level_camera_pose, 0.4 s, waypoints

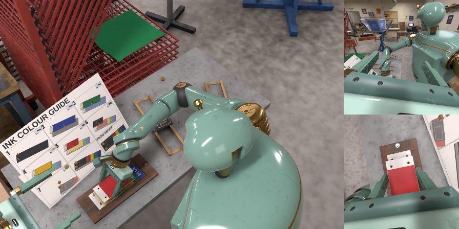R -220 1145 537, -37 87 -33, -68 -1 74, 69. L -255 763 334, 74 7 67, 64 23 -73, 110. Base. Camera 1201, 0 80 60, 100 0 0
R445786384463587467432499574069 L436691334574507567564523427110 B500500500

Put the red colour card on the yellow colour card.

R441787381463587467432499574059
